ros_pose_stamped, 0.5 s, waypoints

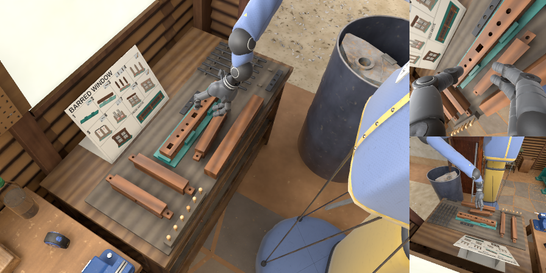R 676 -170 184, 43 10 -90, -78 -46 -43, 60, tips 0 -42 177, 15 40 178, -15 40 178. Base. Camera 345 604 1239, 22 -51 -83, -91 -41 0
pose: {position: {x: 0.6758, y: -0.1697, z: 0.1845}, orientation: {x: -0.839, y: 0.494, z: -0.166, w: 0.157}}
gripper: {position: 0.0598}
thumb: {thumb_x: 0.0000, thumb_y: -0.0422, thumb_z: 0.1770}
index: {index_x: 0.0152, index_y: 0.0400, index_z: 0.1784}
middle: {middle_x: -0.0152, middle_y: 0.0402, middle_z: 0.1783}
base: {forward: 0.0000, left: 0.0000, turn_left: 0.000}

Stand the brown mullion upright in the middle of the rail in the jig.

pose: {position: {x: 0.6578, y: -0.1717, z: 0.1699}, orientation: {x: -0.726, y: 0.670, z: 0.059, w: 0.144}}
gripper: {position: 0.0600}
thumb: {thumb_x: 0.0000, thumb_y: -0.0423, thumb_z: 0.1770}
index: {index_x: 0.0152, index_y: 0.0402, index_z: 0.1783}
middle: {middle_x: -0.0152, middle_y: 0.0404, middle_z: 0.1783}
base: {forward: -0.0001, left: 0.0000, turn_left: 0.000}
